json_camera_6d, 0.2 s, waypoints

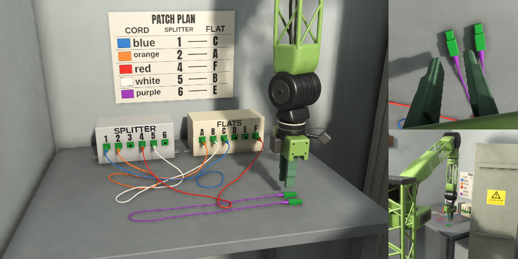R 231 137 865, 1 95 32, 13 32 -94, 26. Base. Camera 444, -1 -95 -32
{"arm": {"position": [0.231, 0.137, 0.865], "rotation": [0.992, -0.052, 0.117, 0.128, 0.319, -0.939], "gripper": 0.026}, "base": [0.000, 0.000, 0.000]}

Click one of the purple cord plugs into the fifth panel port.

{"arm": {"position": [0.234, 0.158, 0.872], "rotation": [0.994, -0.044, 0.096, 0.105, 0.319, -0.942], "gripper": 0.026}, "base": [0.000, 0.000, 0.000]}
